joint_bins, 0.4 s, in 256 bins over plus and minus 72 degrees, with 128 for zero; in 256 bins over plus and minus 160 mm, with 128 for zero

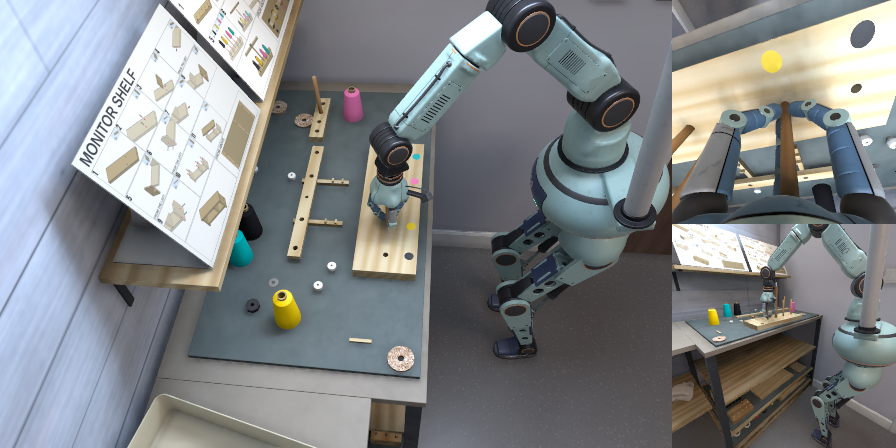R joints -22 31 99 -4 43 -15, 468 192 928, 2 0 -100, 76 64 2, 10, tips 0 -11 146, 13 7 146, -12 5 145. Torso joints 283. Base. Camera 463 1076 2053, 9 -61 -79, -100 -6 -8

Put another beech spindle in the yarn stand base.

128 120 127 129 136 128 53 128 120 129 131 130 129 123 132 129 128 128 128 128
